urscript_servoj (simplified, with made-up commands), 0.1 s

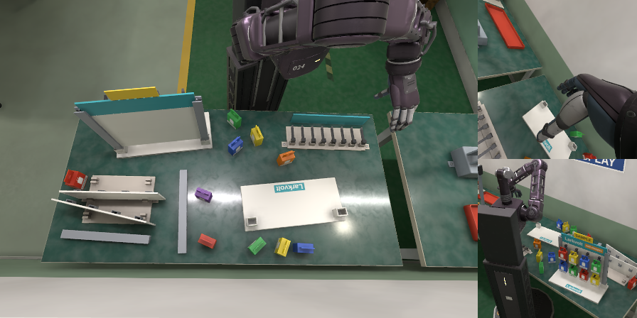R joints 139 2 -106 123 91 -71 119, 353 100 391, 0 0 -100, 100 1 0, 81, tips 13 -9 104, 18 87 105, 3 88 105, -11 88 102, -24 87 86. Torso joints 675. Base. Camera 485 -410 920, -30 18 -94, 42 91 4
servoj([2.4189, 0.0296, -1.8475, 2.1411, 1.5946, -1.2328, 2.0756])
rq_move(0)
set_thumb([0.013, -0.009, 0.104])
set_index([0.018, 0.087, 0.105])
set_middle([0.003, 0.088, 0.105])
set_ring([-0.011, 0.088, 0.102])
set_little([-0.024, 0.087, 0.086])
set_torso([0.675])
set_base([0.000, 0.000, 0.0000])

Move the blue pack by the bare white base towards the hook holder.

servoj([2.3846, 0.0961, -1.9543, 2.2119, 1.4531, -1.1601, 2.0176])
rq_move(35)
set_thumb([0.013, 0.008, 0.107])
set_index([0.018, 0.079, 0.107])
set_middle([0.003, 0.082, 0.105])
set_ring([-0.011, 0.081, 0.102])
set_little([-0.024, 0.082, 0.088])
set_base([0.000, 0.000, -0.0001])
